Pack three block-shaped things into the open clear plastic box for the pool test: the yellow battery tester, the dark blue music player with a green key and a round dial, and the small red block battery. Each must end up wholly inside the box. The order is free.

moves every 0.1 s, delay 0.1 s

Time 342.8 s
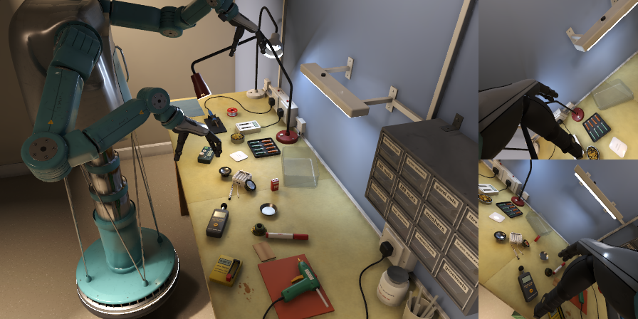C535 R470658483500600500596500527096t515488623i521606624m504606625e393624430 L509617585500600500404500473096t515512623i521394624m504394625e438602623

hold
Rm500498500
Ri498500500m500481499
Ri496500500m500456485
Ri495500500m501445462
Rm502459456
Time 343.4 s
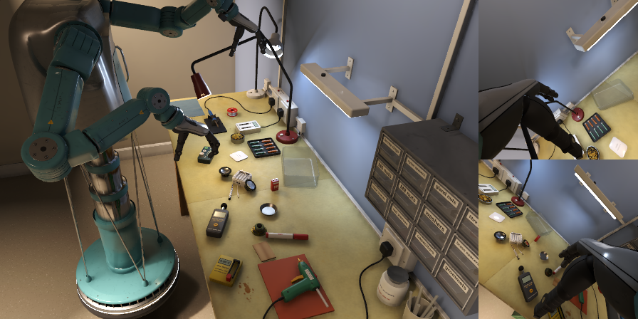C535 R470658483500600500596500526081t515488623i518606624m504561609e393624430 L509617585500600500404500473096t515512623i521394624m504394625e438602623

Ri498500500
Rm501496487
Rm501499493
Ri499499500m500500495
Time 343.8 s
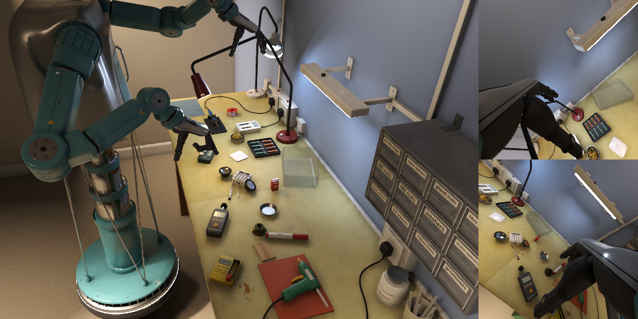C535 R470658483500600500596500526072t515488623i516605624m506544577e393624430 L509617585500600500404500473096t515512623i521394624m504394625e438602623

R500512508500502500500t500506501i499494501 L500487500501500498500e501489505
R499531519501505500500t500511501i500489501 L499466500502500494500e503471511
R499543529501507500500t500512501i500487501 L498452507502500491500e501460521
R498545535502508500500i500494500 L497453518502500490500e496460530
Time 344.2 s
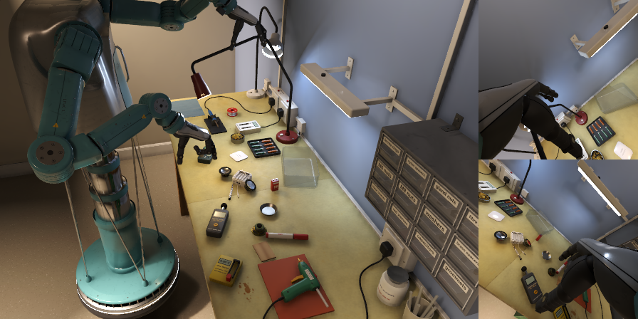C535 R470671492500600501598500519054t515499624i515592625m506544574e395630434 L509603587509600503404510474096t515512623i521394624m504394625e438592627

R498541540502508500500t500505500i500495500e500544539 L496465532502500490500e491473537
R498538544502507500500t500504500i500496500 L495481544502500491500e487491540
R498534546501507500500t500514500i500486500m500500497 L495494551502500493500e482504543
R498531548501508500500t500502500i500499500m501500500 L495500553502500494500
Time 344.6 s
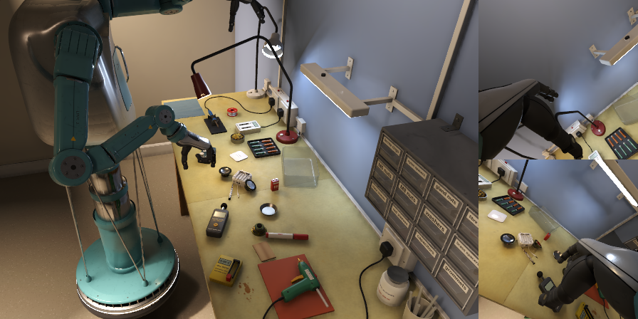C535 R469686510500600503600500508040t515508625i515583625m506544573e395647451 L508596605521598506406522474096t515512623i521394624m504394625e433586644

R498527550501508500500i500503500m500500501 L495502553502500494500
R498524552501507499500i500507500 L495504553502500494500
R498521553502507499500 L495504553501500494500
R498519554502507500500e503514550 L495504553501500494500
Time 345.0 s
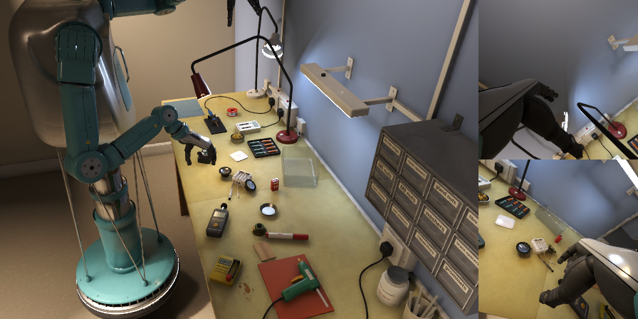C535 R468696532500600505600500497047t515505624i515589625m506544575e394658474 L506597627530595508408531475096t515512623i521394624m504394625e422592660

R498517554502507500500e515508541 L495503549502500495500
R498516554501507500500e526504533 L496503543502500495500e475511521
R498516554501507500500e531502531 L497502534501500496500
R498516554502507500500e530500535 L498503526501500497500
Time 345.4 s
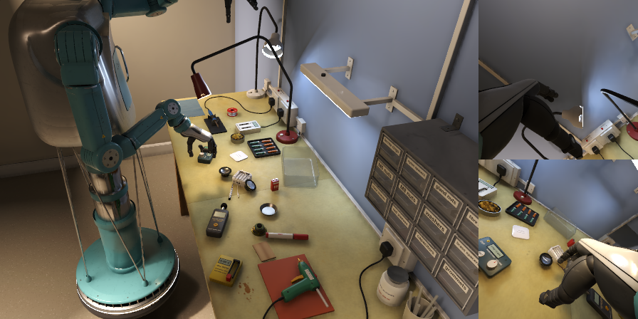C535 R468702552501600506599500488047t515504624i515589625m506544575e403660490 L504598643536593510410537476096t515512623i521394624m504394625e412596669

R498516551502507500500e520498541 L499501518
R498515547502507500500e512495543 L499501512500500499500
R498512540501505500500e513494536 L499500506
R499509531501504500500e516493526 L499500503
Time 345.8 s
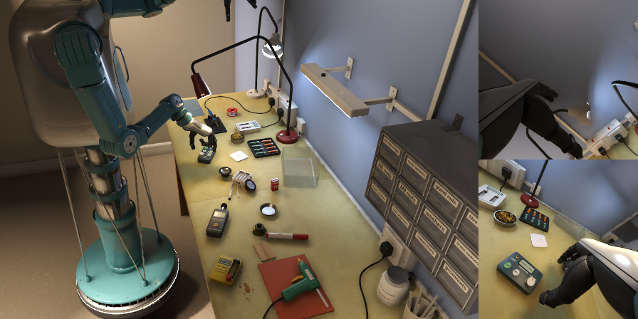C535 R467709573502600507598500479047t515504624i515589625m506544575e410659506 L504598648537592510411539476096t515512623i521394624m504394625e408596672

R499506520e514494516
R499504513501502500500e510496510
R499502507e507497505
R500501504e507498501
